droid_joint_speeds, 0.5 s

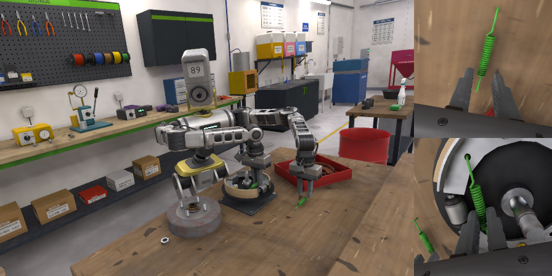R joints 98 8 -94 80 -83 87 -37, 463 24 86, 4 1 -100, -95 -32 -4, 11. L joints 96 23 -104 61 101 -82 -35, 572 169 41, 0 0 -100, -95 -33 0, 26. Torso joints 305. Base. Camera 1226 -518 567, -88 39 -28, 43 90 -10

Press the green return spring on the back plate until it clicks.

[0.01, 0.00, 0.00, 0.01, 0.00, 0.00, 0.01, 0.76, 0.00, 0.00, 0.00, 0.00, 0.00, 0.00, 0.00, 0.76, 0.001, 0.000, 0.000, 0.000]
